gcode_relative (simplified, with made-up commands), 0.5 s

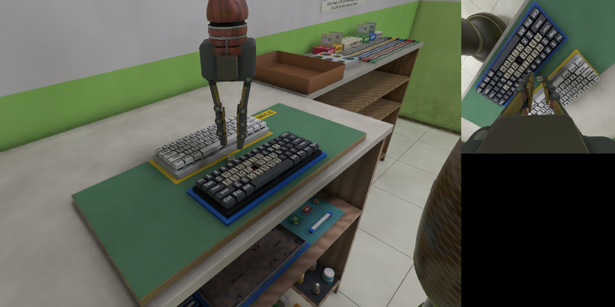R 460 342 91, -1 0 -100, 58 81 0, 20. Camera 45 595 364, 72 -43 -54, -53 -85 -3

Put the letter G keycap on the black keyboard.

G91 G1 X15.4 Y-4.0 Z-28.5 A0.0 B-0.5 C15.8 S20.0
